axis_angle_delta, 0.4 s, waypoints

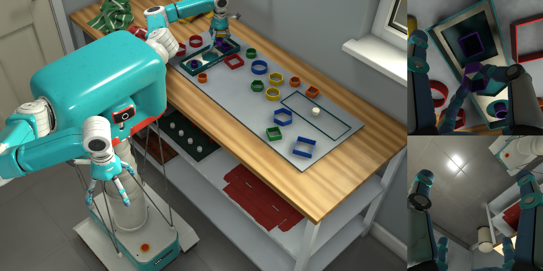R 430 -241 387, 0 0 -100, 0 100 0, 126, tips 0 -73 123, 72 0 123, 0 72 123, -72 0 123. L -130 705 91, 0 0 -100, 95 33 0, 29, tips 0 22 123, 79 0 120, 0 -21 122, -85 0 118. Base. Camera 1184 -561 1459, -50 44 -75, 67 74 -2

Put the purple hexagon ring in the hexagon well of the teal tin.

right position: 0.0 0.0 0.0; thumb: 0.0 0.0 0.0
left position: 0.3 -3.9 -0.1; rotation: 0.01 0.01 1.00 16.4; gripper: 1.4; thumb: 0.0 -0.9 -0.3; index: -0.2 0.0 0.1; middle: 0.0 1.1 -0.5; ring: -0.1 0.0 0.0
base: 0.0 0.0 0.0
